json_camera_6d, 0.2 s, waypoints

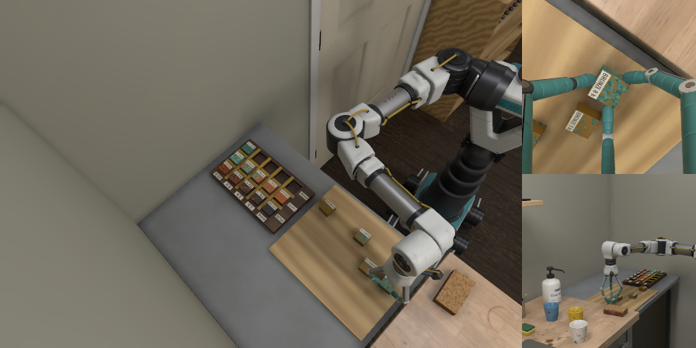R 367 315 1050, 11 48 87, -68 67 -29, 40, tips 0 -25 198, 24 12 199, -24 12 199. Base. Camera 1145, -11 -49 -87
{"arm": {"position": [0.367, 0.315, 1.050], "rotation": [0.721, 0.562, -0.405, -0.684, 0.670, -0.288], "gripper": 0.040, "thumb": [0.000, -0.025, 0.198], "index": [0.024, 0.012, 0.199], "middle": [-0.024, 0.012, 0.199]}, "base": [0.000, 0.000, 0.000]}

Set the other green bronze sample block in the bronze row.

{"arm": {"position": [0.345, 0.278, 1.034], "rotation": [0.714, 0.562, -0.417, -0.691, 0.662, -0.290], "gripper": 0.025, "thumb": [0.000, -0.018, 0.197], "index": [0.011, 0.006, 0.195], "middle": [-0.011, 0.006, 0.196]}, "base": [0.000, 0.000, 0.000]}
